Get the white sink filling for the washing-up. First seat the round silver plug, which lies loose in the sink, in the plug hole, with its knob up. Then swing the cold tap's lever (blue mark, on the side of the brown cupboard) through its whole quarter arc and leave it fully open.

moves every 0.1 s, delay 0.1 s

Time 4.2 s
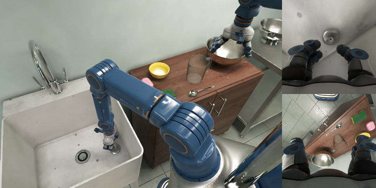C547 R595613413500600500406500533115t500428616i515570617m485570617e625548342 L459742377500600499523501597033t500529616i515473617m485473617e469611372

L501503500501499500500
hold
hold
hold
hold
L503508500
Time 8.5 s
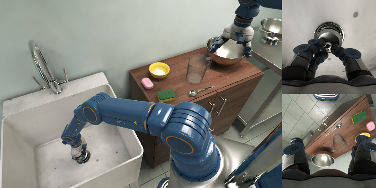C547 R595613413500600500406500533115t500428616i515570617m485570617e625548343 L415751365500600500521500598008t500515615i517481618m485488615e462636355

Lt501497499i495508496
L500501500
L500505501
L500510501
L500510501
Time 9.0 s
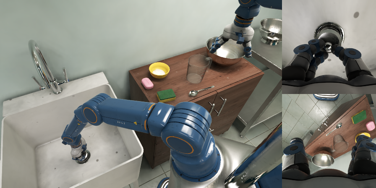C547 R595613413500600500406500533115t500428616i515570617m485570617e625548343 L415752366500600500521500598009t500516616i516481618m485488615e462637355

L500508500
L500507500
L500506500
L501504500
hold
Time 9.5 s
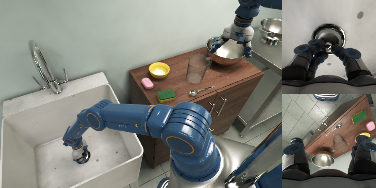C547 R595613413500600500406500533115t500428616i515570617m485570617e625548343 L415757366500600500521500598009t500516616i516482618m485488615e464644353

hold
Lt500498499i498504498
Lt500501500i500501500
Li500499500m500499500
Lt500502500i500498500m500498500
Lt500502500i499498500m500497500
Lt500503500i499497500m500496501
Lt500506500i499495500m500493502
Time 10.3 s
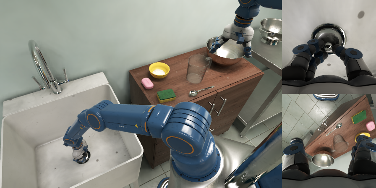C547 R595613413500600500406500533115t500428616i515570617m485570617e625548343 L416757366500600500521500598014t500519616i516480618m485486615e464644353

Li500496500m500493502
Li500499500
Lm500496501
hold
hold
L499489500t500505500i500495500m500494501
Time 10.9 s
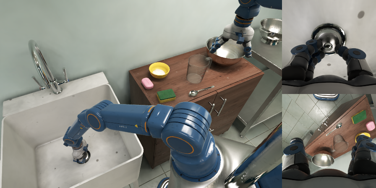C547 R595613413500600500406500533115t500428616i515570617m485570617e625548343 L416757366500600500521500598024t500524616i515477618m485478617e464644353

L500477500500499500500t500510499i500490499m500489500
L502465503500497501500t500515500i500485500m500484500
L504456505501495501500t500517500i500482500m500482500
L506451509502493503500
L509451512503492504500
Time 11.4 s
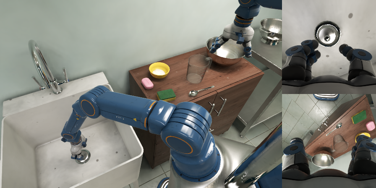C547 R595613413500600500406500533115t500428616i515570617m485570617e625548343 L416743367498600501517499599049t500537616i515465618m485465618e461625358

L511451515503492504500
L511451514503492505500
L511452514503492505500i500499500
L511452514503492505500
L511452514503492505500
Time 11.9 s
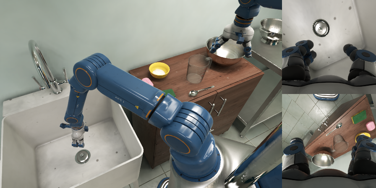C547 R595613413500600500406500533115t500428616i515570617m485570617e625548343 L422716375488599506502494600065t500545616i515457618m485457618e464594363

L511452515503492504500
L511452515503492504500
L510452515503492505500
L507452517503492505500
L505453520503491505500
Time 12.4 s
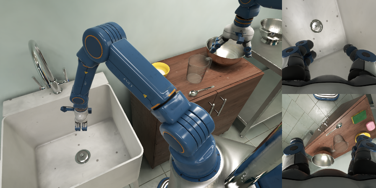C547 R595613413500600500406500533115t500428616i515570617m485570617e625548343 L428689383478597510488487598066t500545616i515456618m485457618e478570366

L500455523503492506500
L495457527504493506500
L490461531505493507500
L485464533505494507500
L481467535505495507500e516502512
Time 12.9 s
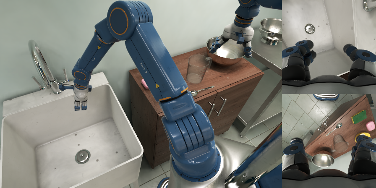C547 R595613413500600500406500533115t500428616i515570617m485570617e625548343 L427665396465593513475478594066t500545616i515456618m485457618e496559371

L478470536505495507500e511508514
L475476537505495507500e507515517
L473481538504495506500e501522519
L470488536504496505500e494528518
L470494532504497504500e488531515
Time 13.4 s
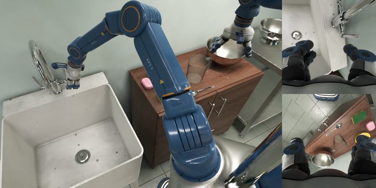C547 R595613413500600500406500533115t500428616i515570617m485570617e625548342 L414650416453587516469466589066t500545616i515456618m485457618e501565380

L477499523503498503500e488526510
L485500514
L493499506501500501500
L498499502
L500500500
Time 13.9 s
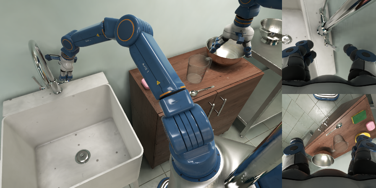C547 R595613413500600500406500533115t500428616i515570617m485570617e625548342 L403649428448584518468461586066t500545616i515456618m485457618e496577385

hold
L499501500
L498507504
L496515507
L497520506
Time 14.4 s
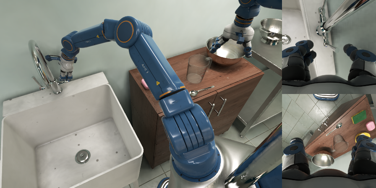C547 R595613413500600500406500533115t500428616i515570617m485570617e625548343 L403651429448584518468461586066t500545616i515456618m485457618e496578385

L498520502
L502515496
L505511490
L507505486
L508502482
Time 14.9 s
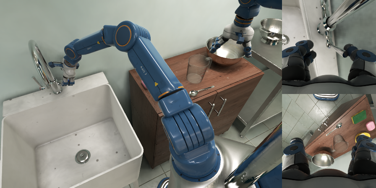C547 R595613413500600500406500533115t500428616i515570617m485570617e625548343 L403660428448583518468461586067t500546616i515456618m485457618e494582386

L508502481
L508505482
L508507482
L508509483t500497500
L507511485
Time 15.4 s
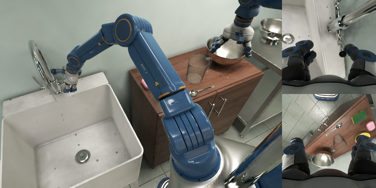C547 R595613413500600500406500533115t500428616i515570617m485570617e625548343 L408662418448583519468461586068t500547616i515456618m485457618e495575383

L506512487
L505513489t500496499
L504512491
L503511493t500496499
L502510495
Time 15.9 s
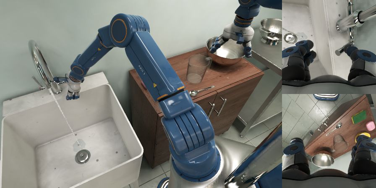C547 R595613413500600500406500533115t500428616i515570617m485570617e625548343 L411669413448583519468461586066t500545616i515456618m485457618e493572380

L501510496t500497500
L501510497
L501507498
hold
hold
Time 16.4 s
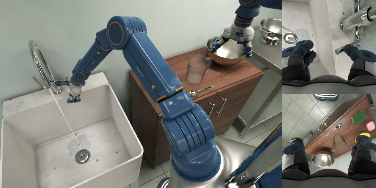C547 R595613413500600500406500533115t500428616i515570617m485570617e625548343 L411672411447583519468460586067t500546616i515456618m485457618e491573379

hold
hold
hold
Lt500495501
L500501499
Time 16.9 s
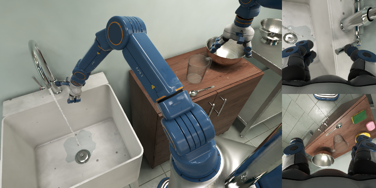C547 R595613413500600500406500533115t500428616i515570617m485570617e625548343 L411672411447583519468460586067t500546616i515456618m485457618e490573379

L500493499
L500481500t500495500
L503467500t500499500
L508459500t500502500
L514457500t500503500
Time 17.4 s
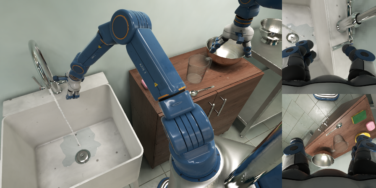C547 R595613413500600500406500533115t500428616i515570617m485570617e625548343 L412662411448583519468461586063t500542616i515456618m485457618e494569379

L517460500
L515470499
L510480499
L505491500
L501497500
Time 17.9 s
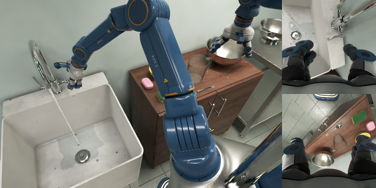C547 R595613413500600500406500533115t500428616i515570617m485570617e625548343 L420646411448583519468461586065t500544616i515456618m485457618e506557376

hold
hold
hold
hold
hold
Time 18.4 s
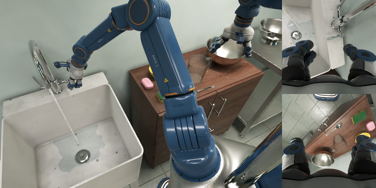C547 R595613413500600500406500533115t500428616i515570617m485570617e625548343 L420645411448584518468461586065t500544616i515456618m485457618e507557376

hold
hold
hold
hold
hold
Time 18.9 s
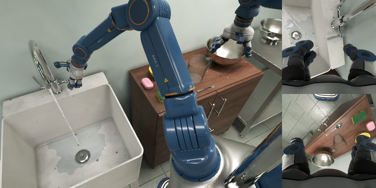C547 R595613413500600500406500533115t500428616i515570617m485570617e625548343 L420645411448584518468461586065t500544616i515456618m485457618e507557376

hold
hold
hold
hold
hold
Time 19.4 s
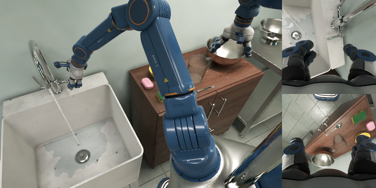C547 R595613413500600500406500533115t500428616i515570617m485570617e625548343 L420645411448584518468461586065t500544616i515456618m485457618e507557376

done
